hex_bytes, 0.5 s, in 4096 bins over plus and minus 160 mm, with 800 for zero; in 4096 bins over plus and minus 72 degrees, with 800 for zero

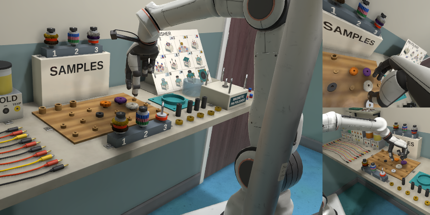R -64 370 1131, 1 100 -2, -21 2 98, 50, tips 21 30 177, 34 102 178, 9 102 177, -14 57 93, -30 55 84. Base. Camera 463, 4 36 93, 100 -10 0

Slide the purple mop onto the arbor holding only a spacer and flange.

9CEB239928037FF927A22800800800800800800800800800800800800800800800800800800
